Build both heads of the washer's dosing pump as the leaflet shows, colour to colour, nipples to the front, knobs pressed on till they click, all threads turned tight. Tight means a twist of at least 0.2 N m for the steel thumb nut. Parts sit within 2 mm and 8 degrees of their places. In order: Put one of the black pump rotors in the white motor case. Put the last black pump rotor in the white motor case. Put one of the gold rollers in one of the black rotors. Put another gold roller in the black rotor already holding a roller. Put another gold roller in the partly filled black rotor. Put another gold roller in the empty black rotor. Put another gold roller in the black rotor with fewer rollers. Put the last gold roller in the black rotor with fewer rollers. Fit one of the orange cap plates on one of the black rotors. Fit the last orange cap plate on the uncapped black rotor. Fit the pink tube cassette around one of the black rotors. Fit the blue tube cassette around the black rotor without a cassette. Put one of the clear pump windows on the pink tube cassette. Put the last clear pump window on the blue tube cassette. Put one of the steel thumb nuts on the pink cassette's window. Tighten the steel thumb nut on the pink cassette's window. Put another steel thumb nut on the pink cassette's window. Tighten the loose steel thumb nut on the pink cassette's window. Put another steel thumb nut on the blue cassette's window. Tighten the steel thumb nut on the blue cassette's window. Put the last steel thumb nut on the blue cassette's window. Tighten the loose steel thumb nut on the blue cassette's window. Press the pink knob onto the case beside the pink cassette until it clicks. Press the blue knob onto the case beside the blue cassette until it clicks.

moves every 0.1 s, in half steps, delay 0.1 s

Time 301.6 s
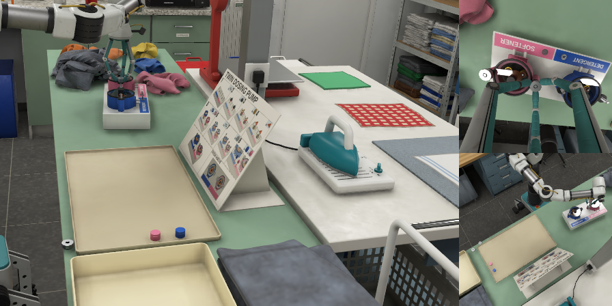C523 R412655762500600500470500405020t500484699i515508699m485508700e401590674

R494498499500636500500
R494496499498636499500
R493496500498636499500
R495498501498636499500i485496495m514491494
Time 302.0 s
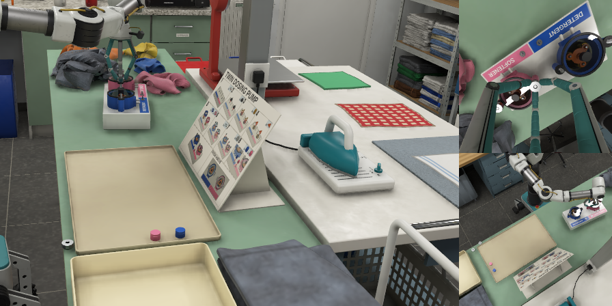C523 R412655762500600500411500454020t500483700i514508699m485508700e400592674

R495498501500636500500
R495496501500636500500
R495496501500636500500
R495496501500636500500e494518506
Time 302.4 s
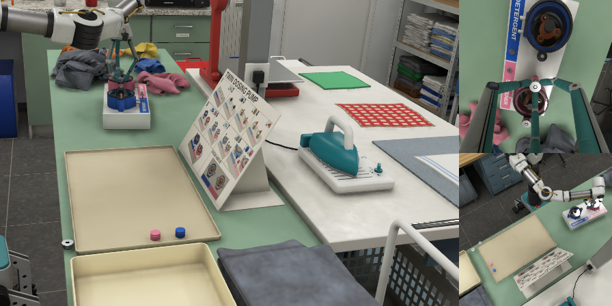C523 R412655762500600500405500532020t500484700i514508699m485508700e400594674

R496496502500636500500
R496498502500636500500
R496498502500638500500
R496496502500630500500
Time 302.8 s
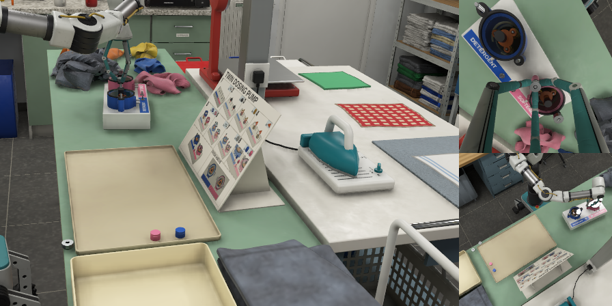C523 R412655762500600500457500590020t500484699i514508699m485508700e399597675

R497496501500592500500m515492494
R497496501500548500500
hold
hold
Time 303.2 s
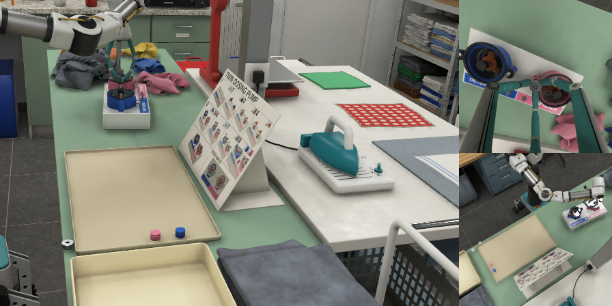C523 R412655762500600500496500600020t500484699i514508699m485508700e399598675

hold
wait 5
R497496501500494500500t500505498i493497497m508496497
R497496501500480500500t500499500i499500500m500500501
R497496501500444500500i501500500m499500500
